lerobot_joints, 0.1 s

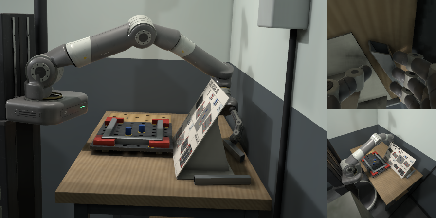R joints -19 61 26 64 -83 90 29, 715 243 28, 22 -48 -85, 98 8 20, 33, tips 0 -29 176, 30 27 178, 0 28 178, -30 27 178. Torso joints 719. Base. Camera 1007 -1409 483, -31 93 -21, 95 33 4
{"j1.pos": -18.9, "j2.pos": 61.3, "j3.pos": 25.9, "j4.pos": 63.7, "j5.pos": -83.1, "j6.pos": 89.8, "j7.pos": 29.5, "grip.pos": 22, "thumb_x.pos": 0.0, "thumb_y.pos": -28.9, "thumb_z.pos": 175.7, "index_x.pos": 30.3, "index_y.pos": 27.3, "index_z.pos": 178.2, "middle_x.pos": 0.0, "middle_y.pos": 27.8, "middle_z.pos": 178.5, "ring_x.pos": -30.3, "ring_y.pos": 26.8, "ring_z.pos": 178.2, "t1.pos": 719.3, "forward.pos": 0.0, "left.pos": 0.0, "turn_left.pos": 0.0}

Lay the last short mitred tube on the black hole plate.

{"j1.pos": -18.5, "j2.pos": 62.1, "j3.pos": 26.2, "j4.pos": 60.9, "j5.pos": -81.4, "j6.pos": 92.3, "j7.pos": 25.1, "grip.pos": 21, "thumb_x.pos": 0.0, "thumb_y.pos": -29.1, "thumb_z.pos": 175.6, "index_x.pos": 30.3, "index_y.pos": 27.4, "index_z.pos": 177.9, "middle_x.pos": 0.0, "middle_y.pos": 26.9, "middle_z.pos": 178.3, "ring_x.pos": -30.3, "ring_y.pos": 26.9, "ring_z.pos": 178.2, "t1.pos": 719.3, "forward.pos": 0.1, "left.pos": 0.0, "turn_left.pos": 0.0}
